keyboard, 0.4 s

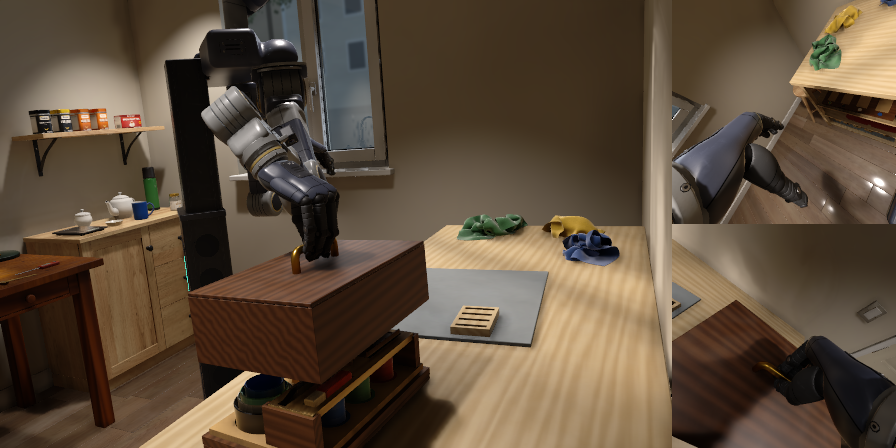R -40 181 796, 3 100 -1, 87 -4 -49, 0, tips 16 40 123, 23 51 126, 5 45 123, -12 47 121, -27 54 109. L -77 167 1906, 0 100 0, -84 0 -54, 96, tips 15 12 123, 21 -106 124, 4 -106 125, -13 -107 122, -28 -104 102. Base. Camera 432, -2 18 98, 100 9 0

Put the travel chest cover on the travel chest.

R> a6 f8 s2 e1
